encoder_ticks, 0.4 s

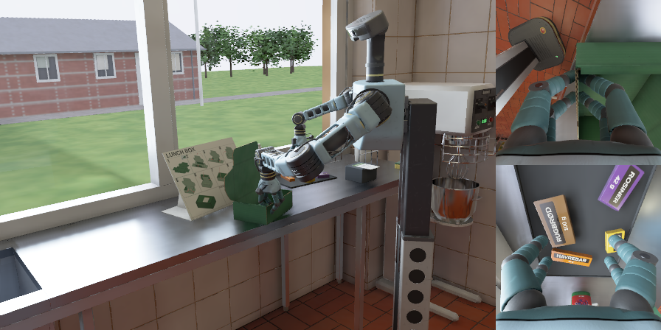R joints 29 86 -51 77 93 -69 -148, 379 -587 1026, -1 2 -100, -73 68 2, 85, tips 19 -51 131, 19 50 131, -19 50 131, -19 -51 131. L joints 52 30 -76 94 65 -79 -139, 429 58 982, -5 -17 -98, 94 -33 1, 0, tips 19 5 130, 19 -8 131, -19 -7 130, -19 5 130. Torso joints 896. Base. Camera 162 1661 1553, 21 -95 -24, -98 -21 -4
2382,3028,1472,2922,3101,1263,363,85,19,-51,131,19,50,131,-19,50,131,-19,-51,131,2642,2393,1181,3122,2786,1152,467,0,19,5,130,19,-8,131,-19,-7,130,-19,5,130,896,0,0,2048

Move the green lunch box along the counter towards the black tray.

2437,2895,1494,2688,3031,1233,115,85,19,-51,131,19,51,131,-19,51,131,-19,-51,131,2642,2391,1181,3119,2788,1151,466,0,19,-20,113,19,29,104,-19,23,110,-19,-29,104,896,0,0,2048
